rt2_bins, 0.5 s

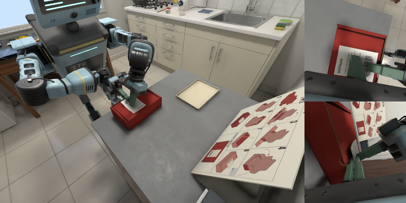R 610 -6 75, 97 2 -22, 22 1 97, 0. L 658 -12 81, 1 -36 -93, -100 -1 0, 0. Base. Camera 1073 -233 532, -55 46 -70, 68 73 -5

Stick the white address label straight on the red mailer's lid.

0 107 128 137 127 128 128 225 128 128 129 128 128 128 254 128 128 128
